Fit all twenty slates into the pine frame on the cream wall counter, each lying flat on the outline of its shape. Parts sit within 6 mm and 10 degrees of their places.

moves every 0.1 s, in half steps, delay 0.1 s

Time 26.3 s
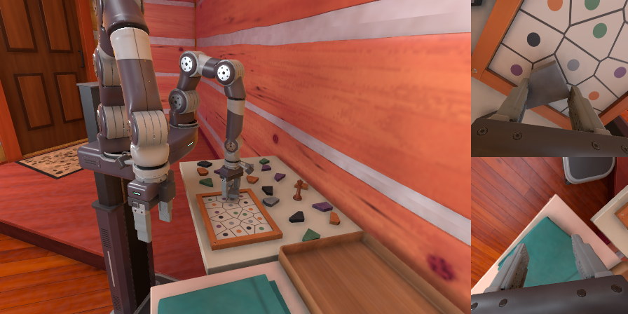C523 R462595366500600500532500595065e439481399 L502644492500600500429500430058e495518496

L498504502
L500512502500498500500
L500520502
L500524502
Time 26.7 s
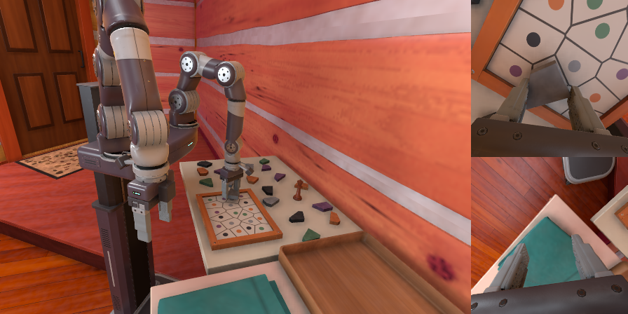C523 R462595366500600500532500595065e439481399 L502646492500600500430500429058e495519495

L498520502
L498514502
hold
L498502502
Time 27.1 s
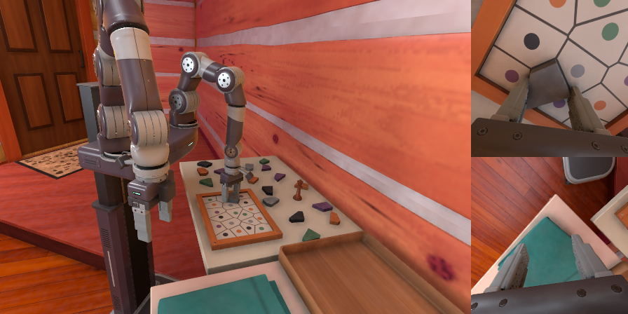C523 R462595366500600500532500595065e439481399 L502650492500600500430500429058e495524495

hold
hold
L500502502498500500510
L498502502498500500505
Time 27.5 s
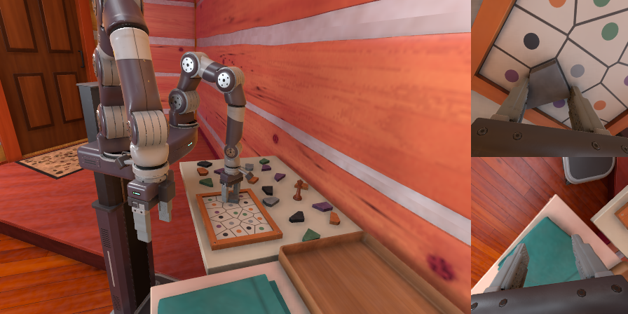C523 R462595365500600500532500595065e439481399 L502650492500600500430500429060e494524496

hold
hold
L500494502
L500480502
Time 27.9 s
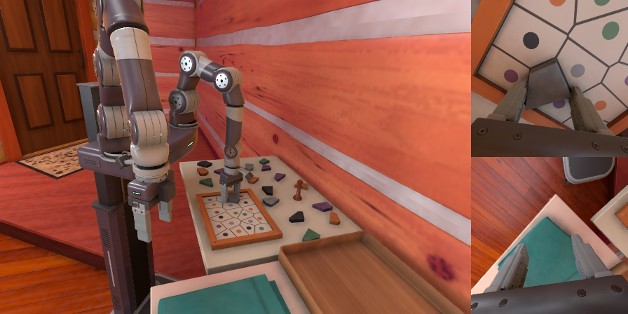C523 R462595366500600500532500595065e439481399 L502651492500600500430500429063e493525497

L500466502
L505464508500498500500
L513470517500496500529
Re500502500 L526484530500492500500e537482516
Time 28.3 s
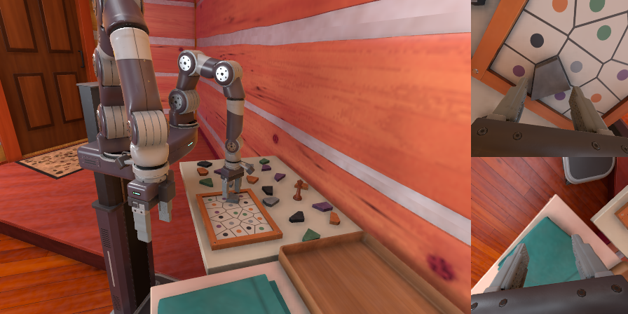C523 R462595365500600500532500595065e439481399 L503644493500600499431500428064e493519498

Re500500502 L539496545500488500500e552494528
Re500500502 L554500560500484500500e559500544
Re500500502 L563500572500480500500e568500557
Re500500502 L567502577500480500500e576502559
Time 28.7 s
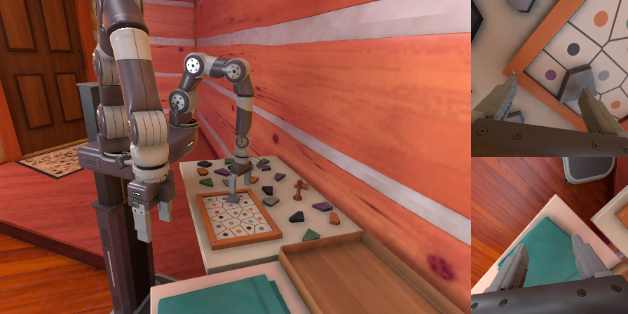C523 R462595366500600500532500595065e439482399 L514642503500600500438500421092e502517505

Re500500502 L567502577500480500500e578502561
L565504576500478500500
L563504576500480498500
L565502576502480498500
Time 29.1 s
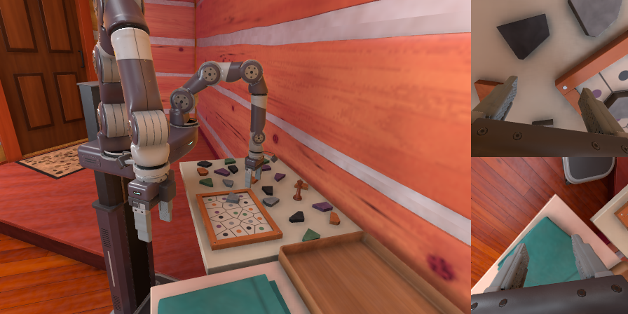C523 R462595366500600500532500595065e439482399 L530643520499600499452499412092e515517519

L567498577502478498500
L569498577502478498500
L571500575502480500500
L571500575502480500500
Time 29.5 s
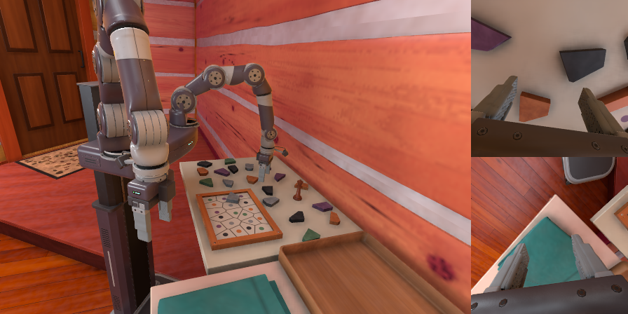C523 R462595366500600500532500595065e439482399 L545643536500600500466499406092e518521531

L569500575500480498500
L560506566500482498500
L549514553502484498500
L534516538502488498500
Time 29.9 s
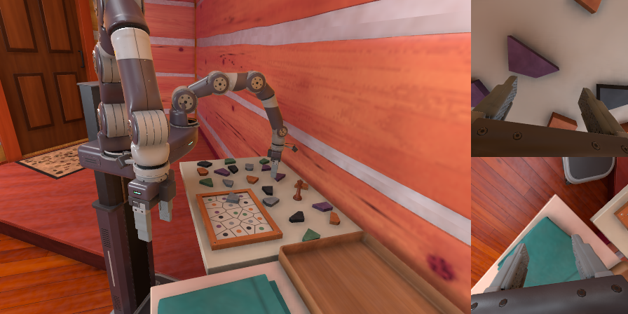C523 R462595366500600500532500595065e439482399 L560645553500600499481499402092e521532542

L521514523
L509508511502498498500
hold
hold
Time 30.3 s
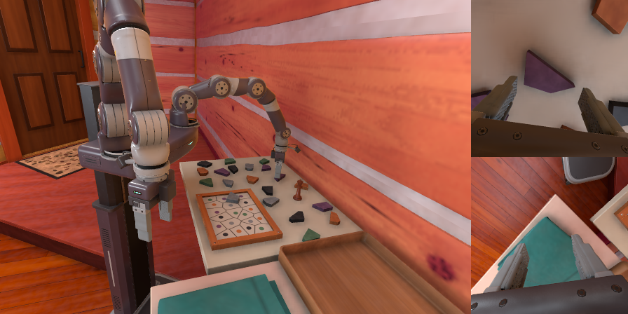C523 R462595366500600500532500595065e439482399 L563647556500600500484500401092e521536543

L498498498500500500500
hold
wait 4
L496496500
hold
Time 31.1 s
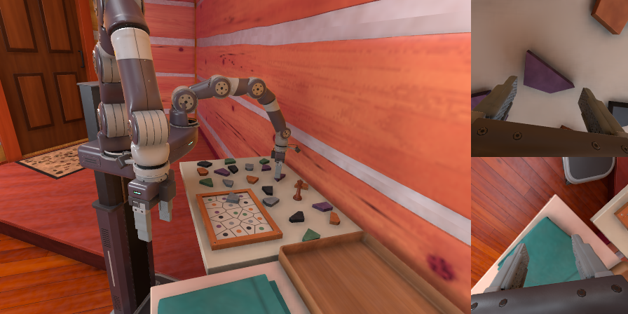C523 R462595366500600500532500595065e439482399 L563647556500600500484500401092e521536543

hold
hold
L502502500
L506506500
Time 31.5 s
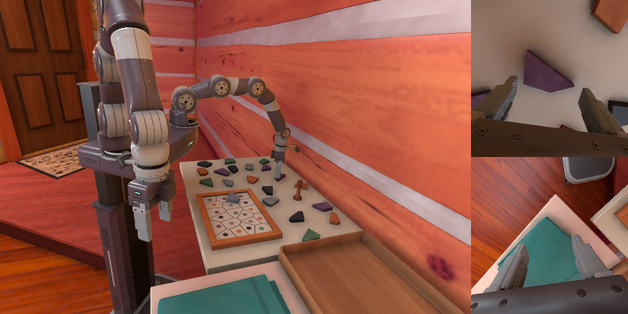C523 R462595366500600500532500595065e439482399 L563647556500600500484500401092e521536543

L504510498
L500514498
L498516500
L496518500
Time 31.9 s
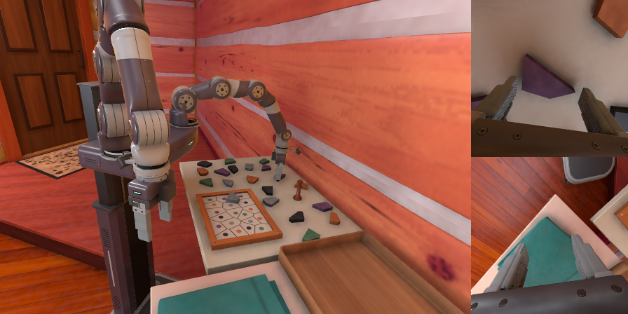C523 R462595366500600500532500595065e439482399 L564650556500600500484500401092e522539543

L498512500
L498502500500500500481
L498498500
hold
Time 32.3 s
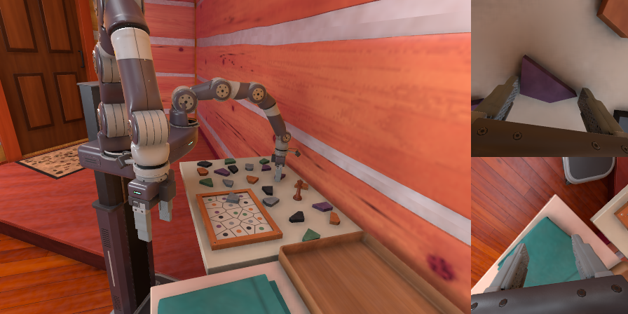C523 R462595366500600500532500595065e439482399 L564652556500600500484500401081e522541543

hold
L498494500
L498476500
L496458500
L492454493500504500500
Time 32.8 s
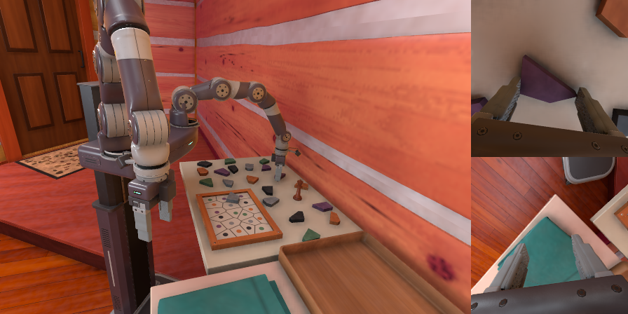C523 R462595366500600500532500595065e439482399 L564650556500600500484500401081e522539543

L487460483500510500500
L476468464500520500500
L463478447500528500500
L452486431500538500500
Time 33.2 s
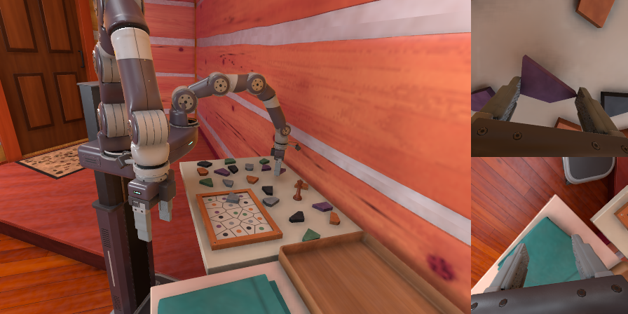C523 R462595366500600500532500595065e439482399 L560641550500600500473500404081e520527539

L445494416498548500500
L440498412498550502500
L440498412500550502500
L440498412498550500500
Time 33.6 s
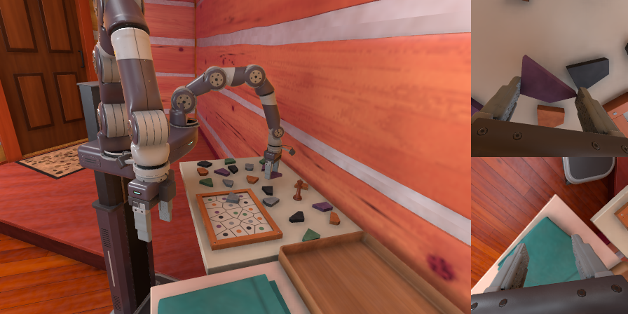C523 R462595366500600500532500595065e439482399 L550641534500600500445501416081e519522530

L440498412498550500500
L440498412500550502500
L440498412500550502500
L442498412498550500500
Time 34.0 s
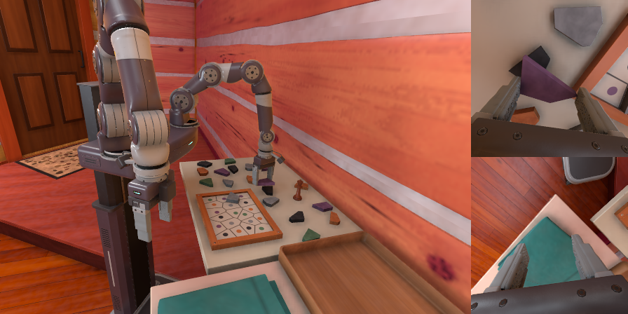C523 R462595366500600500532500595065e439482399 L537640515500600501418501443081e516517516

L442500412498550502500
L440500414498550502500
L442498412498550500500
L442498412500550500500
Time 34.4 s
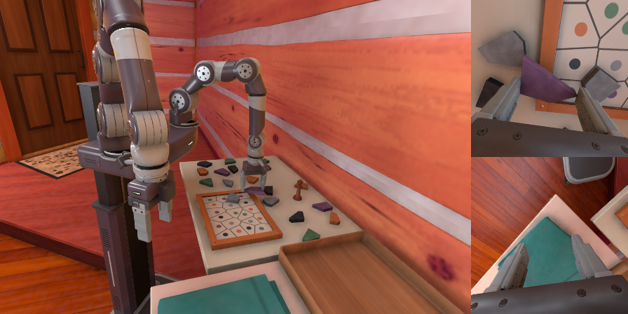C523 R462595366500600500532500595065e439482399 L524640495500600500402500479081e511515500

L440498412500550500500
L440498412500550500500
L442500414500550500500
L440500414498550500500
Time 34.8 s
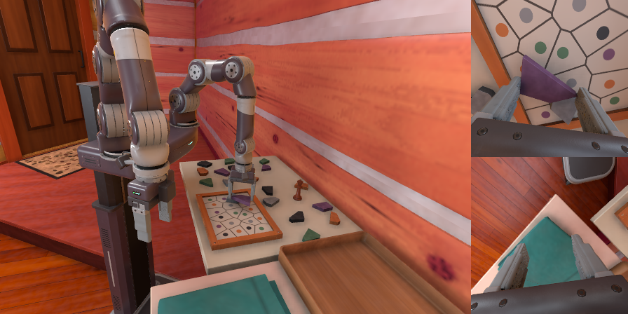C523 R462595366500600500532500595065e439482399 L511640475500600500402500517081e501515482

L440500414498550502500
L443500418500546502500
L451500425498542500500
L460504441498534500500
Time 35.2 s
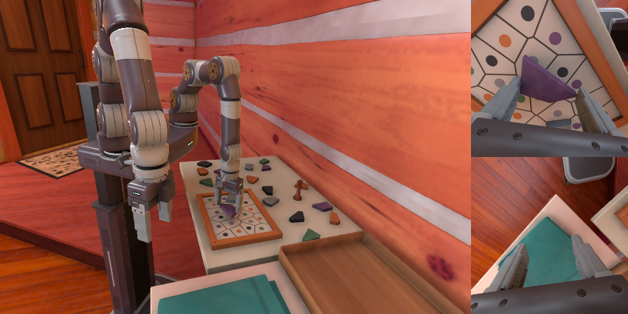C523 R462595365500600500532500595065e439482399 L498640455500600501417500556081e487516466

L469510456498526500500
L482510473498516502500
L491508487500508502500
L496504496
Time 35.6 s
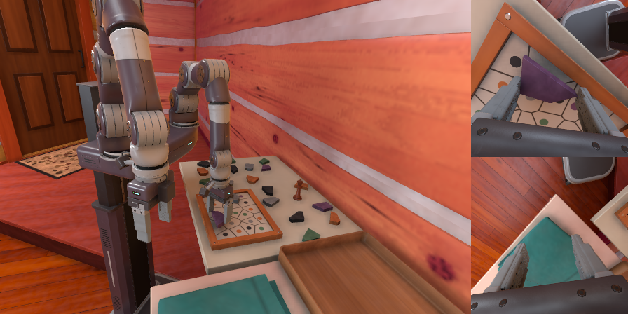C523 R462595365500600500532500595065e439482400 L492642446500600500427500569081e483518462

L498500500
hold
L498498502
hold
hold
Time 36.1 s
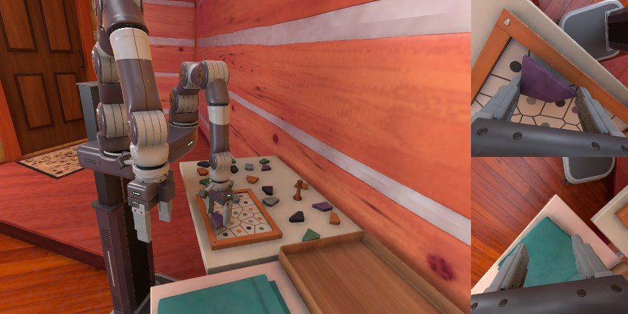C523 R462595365500600500532500595065e439482399 L492643445500600500428500569081e482519461

L500498504
hold
L500498504
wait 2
L496500502
L494502504
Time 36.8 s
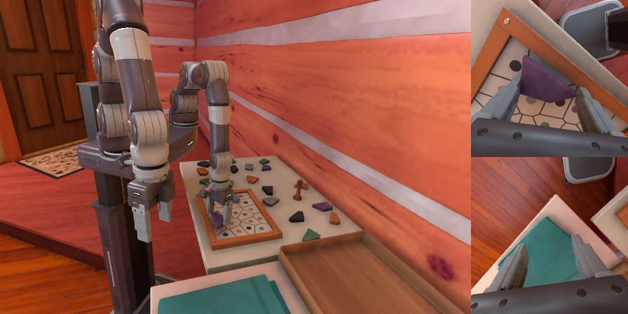C523 R462595365500600500532500595065e439482399 L492643446500600500428500569081e483519461

L494502504498502498500
L496502502
L498510502500500500500
L500520502
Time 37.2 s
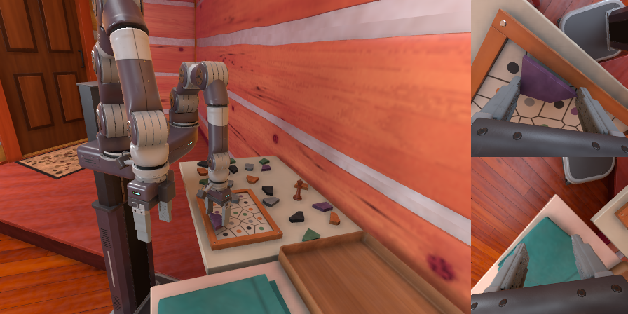C523 R462595365500600500532500595065e439482399 L491644446500600500429500570081e482519461

L500520502
L500514502
hold
L498500504
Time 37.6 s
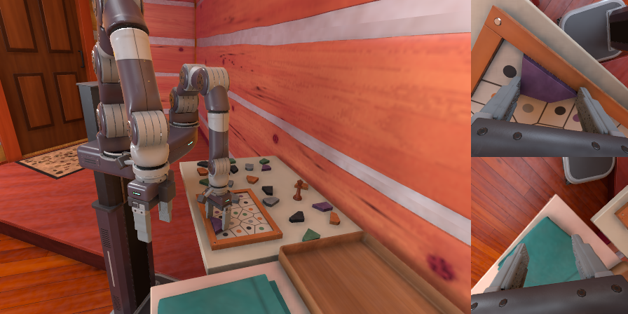C523 R462595365500600500532500595065e439482399 L491648446500600500428500570081e483524459

hold
hold
L500498502500500500510
L500498502500500500505
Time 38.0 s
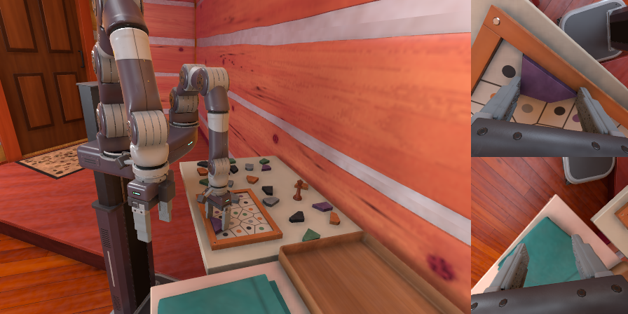C523 R462595365500600500532500595065e439482399 L491648446500600500428500570091e483524459

L500496502
L498480502
L498466504
L499472512500498500500
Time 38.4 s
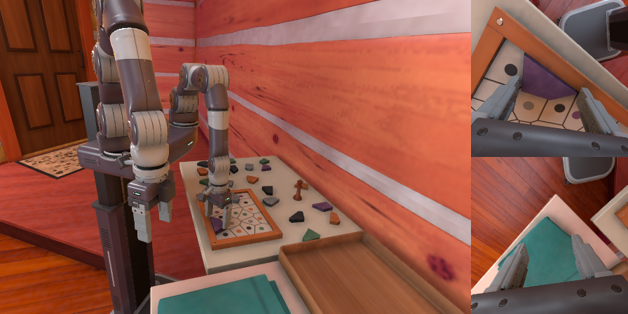C523 R462595365500600500532500595065e439482399 L491646446500600500428500570086e483522460

L501486522500494500467
L503494542500488500500
L508498565500482500500
L508500587500476500500
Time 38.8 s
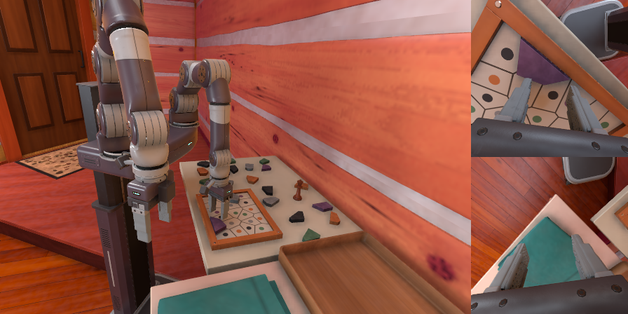C523 R462595365500600500532500595065e439482399 L492643453500600500424500565053e484518463

L509500603500472500500
L509498607500472500500
L511498607500470500500
L509500609500470500500
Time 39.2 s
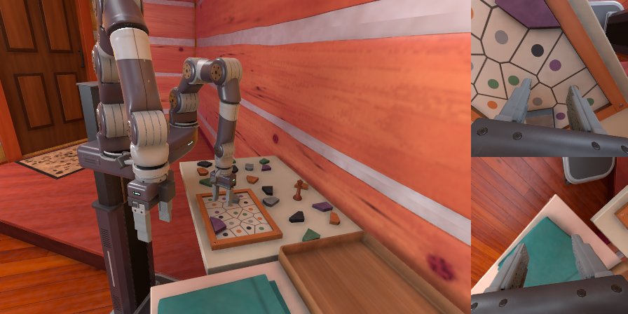C523 R462595366500600500532500595065e439482399 L494643475500600499412500547053e492516473

Re500502500 L509500609502470500500e559504576
L511498609502470498500
L511500609502472498500
L511500609502472500500
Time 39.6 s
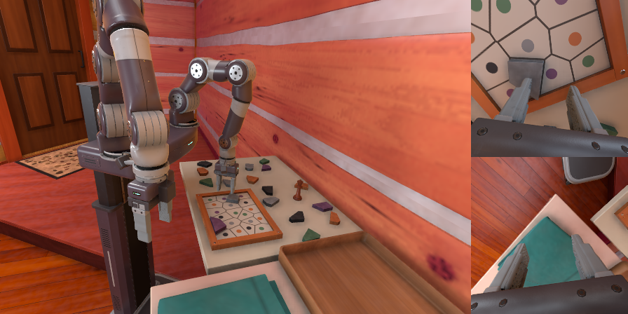C523 R462595365500600500532500595065e439482399 L497643498500600499403500526053e505517492

L511500609502470500500
L509500607502470498500
L509500607502470498500
L511498609502470500500
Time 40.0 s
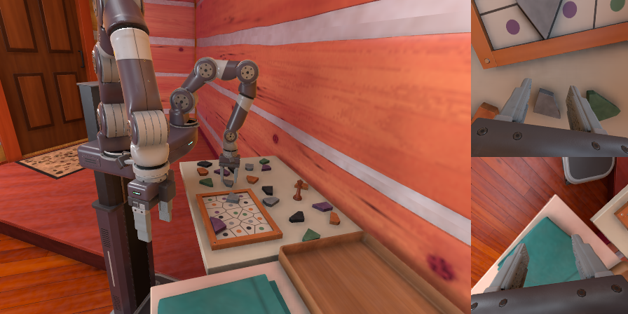C523 R462595366500600500532500595065e439482399 L499643522500600499400500503053e512518520

L511498609502470500500
L513500609502470500500
L511500607502472500500
L511500607504472500500
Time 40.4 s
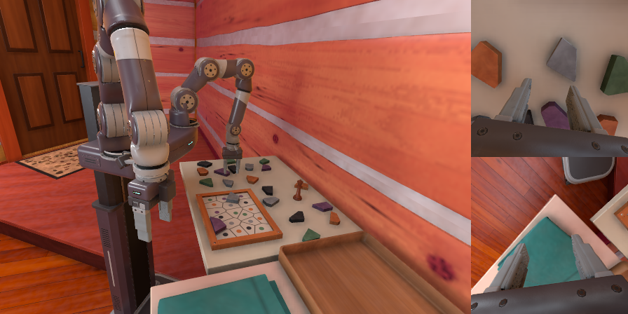C523 R462595366500600500532500595065e439482399 L502643546500600498402500480053e507517546

L511500605504470500500
L512506595502474500500
L511514579500478500500
Re500500502 L508516555500484500500e495520540
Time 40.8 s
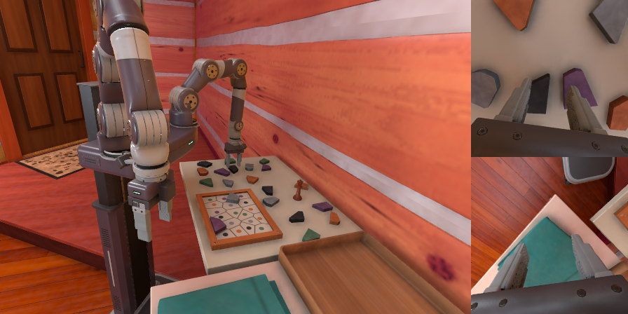C523 R462595366500600500532500595065e439482399 L504645569500600499409499459053e499519565

L506514534500492498500e500516526
Re500498502 L503508516500496498500e501510514
L502500506
hold
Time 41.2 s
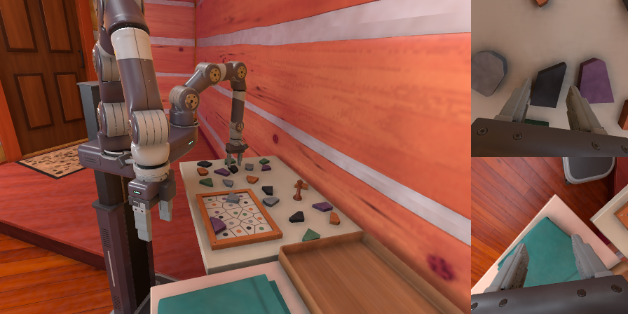C523 R462595366500600500532500595065e439482400 L505647574500600500411500455053e499521569

hold
hold
hold
L498498498
hold
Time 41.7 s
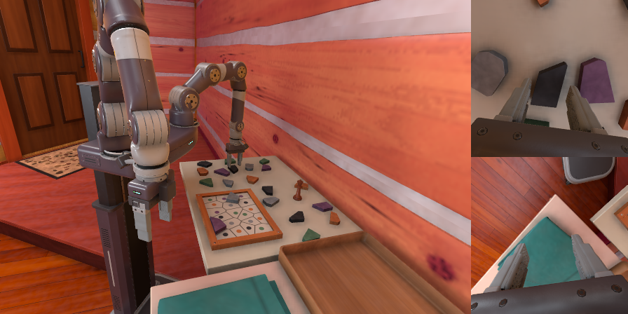C523 R462595366500600500532500595065e439482400 L505647574500600500411500455053e499521569

L498498498
hold
hold
L500510500
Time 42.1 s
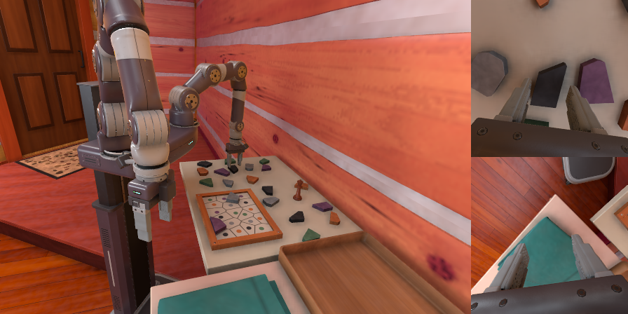C523 R462595366500600500532500595065e439482400 L505647574500600500411500455053e500521569

L502520500
Re500498500 L502522500e500524496
L500522500
L498512500
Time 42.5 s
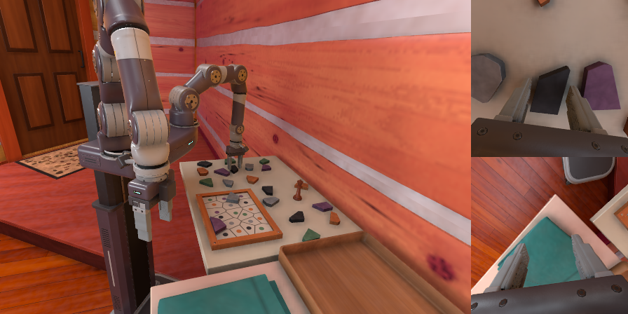C523 R462595366500600500532500595065e439482399 L505651574500600499411500455053e500525569

L498502500
hold
hold
L500498500500500500481
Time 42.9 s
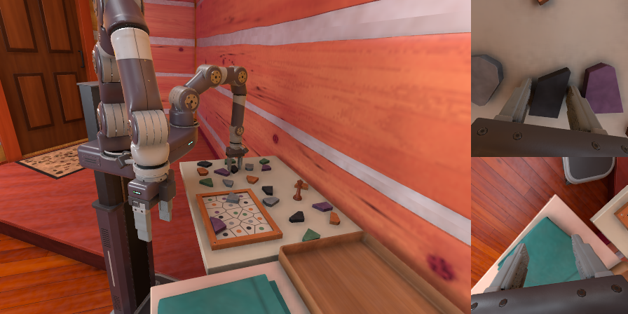C523 R462595366500600500532500595065e439482399 L505653574500600499411500455053e500526570

hold
hold
hold
L498496500
L498478500
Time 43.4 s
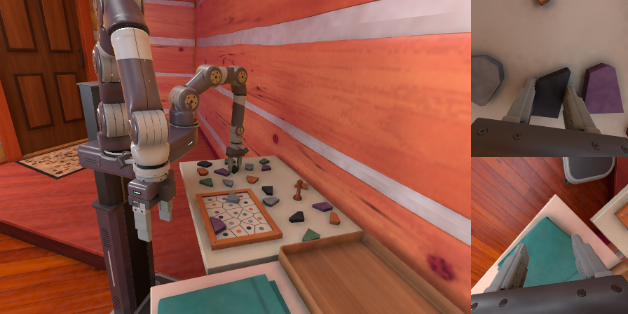C523 R462595366500600500532500595065e439482399 L505653574500600499411500455042e501526570

L498458498
L495456490500504500500
L495460480500508500500
L495468460500512500500
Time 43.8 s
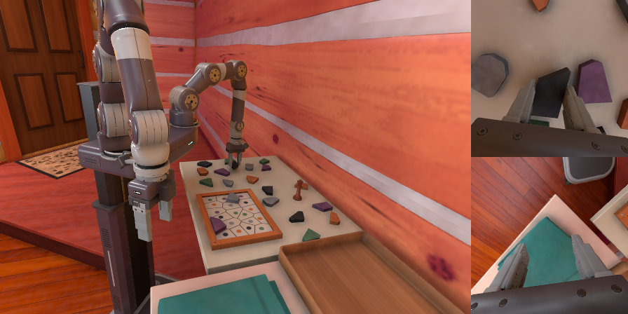C523 R462595366500600500532500595065e439482399 L505645572500600500410500457042e500520568

L492478437500520500500
L489488417500528500500
L486496401500532500500
L487498395500532500500
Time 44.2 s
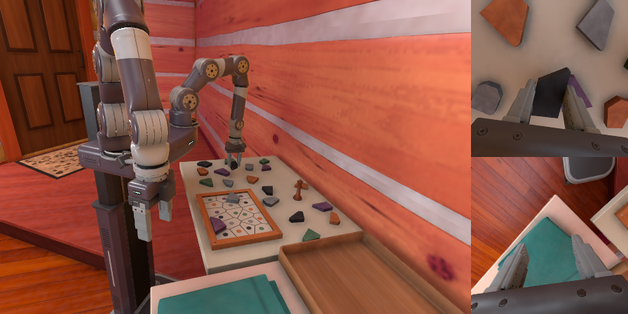C523 R462595366500600500532500595065e439482399 L503641554500600500403500476042e504514554

L487498397498534500500
L487500397498534500500
L487500397498534500500
L487498397498534500500
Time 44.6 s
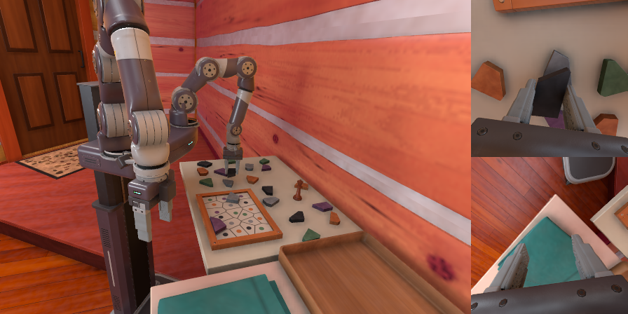C523 R462595366500600500532500595065e439482399 L501641534500600501400500499042e509515539

L487498395498534500500
L485500395496534500500
L487498397496534500500
L489498397498534500500
